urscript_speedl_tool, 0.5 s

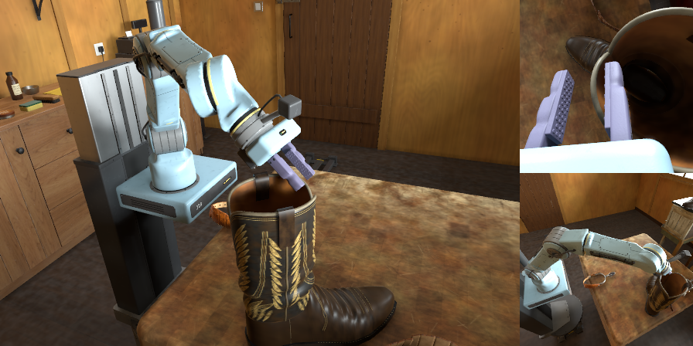R 43 283 516, 63 68 -37, -50 -1 -86, 30. Base. Camera 605, -2 46 89, 100 5 0

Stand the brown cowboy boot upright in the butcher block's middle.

speedl(in_tool([-0.020, 0.000, 0.018, 0.00, 0.00, 0.00]), a=5)
rq_move(149)
set_base([0.000, 0.000, 0.000])
